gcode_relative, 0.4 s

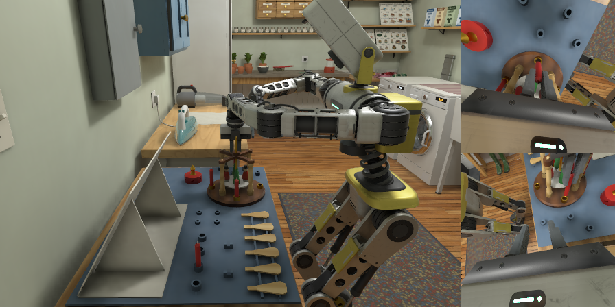R 330 -267 162, 0 71 -71, 100 0 0, 39. L 432 -136 122, 0 -1 -100, -100 0 0, 13. Base. Camera 461 1005 562, -1 -94 -35, -100 1 0

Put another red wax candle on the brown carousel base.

T2 G91 G1 X0.2 Y-0.4 Z-6.1 A0.0 B0.0 C0.0 S0.0
